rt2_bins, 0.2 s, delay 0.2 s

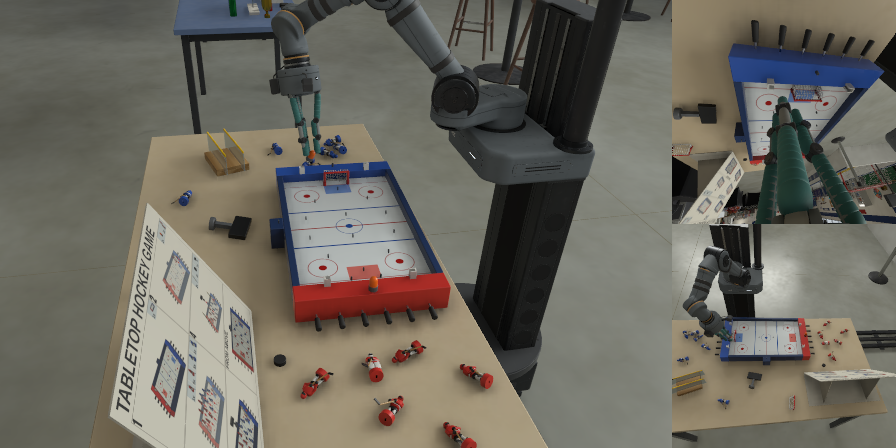R 542 -9 130, -9 30 -95, -68 -72 -16, 20. Base. Camera 723 1236 739, -16 -82 -55, -98 19 1

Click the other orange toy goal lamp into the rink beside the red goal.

0 116 119 126 147 140 114 231 128 128 128
